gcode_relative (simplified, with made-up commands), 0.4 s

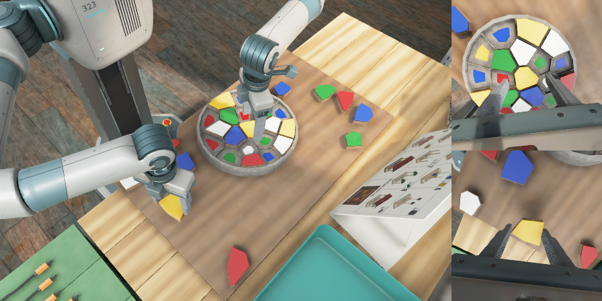R 574 -209 81, 0 0 -100, 92 39 0, 70. L 552 110 87, 0 1 -100, 87 -49 -1, 86. Base. Camera 917 -364 879, -38 38 -84, 71 70 0

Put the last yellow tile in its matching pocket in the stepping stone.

T1 G91 G1 X-14.3 Y88.2 Z12.2 A-0.3 B-0.1 C-33.9 S60.2
T2 G91 G1 X32.2 Y52.3 Z2.8 A-0.4 B-0.2 C26.0 S86.4
